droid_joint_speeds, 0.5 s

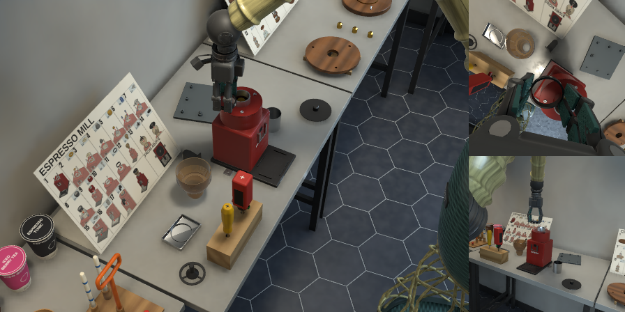R joints 144 11 11 98 -21 -49 15, 777 -220 287, 1 0 -100, 3 -100 0, 57. Torso joints 642. Base. Camera 485 972 1452, 14 -64 -75, -98 -21 0

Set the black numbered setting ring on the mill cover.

[0.09, 0.12, -0.11, 0.15, -0.07, 0.06, -0.04, 0.54, 0.000, 0.000, 0.000, 0.000]
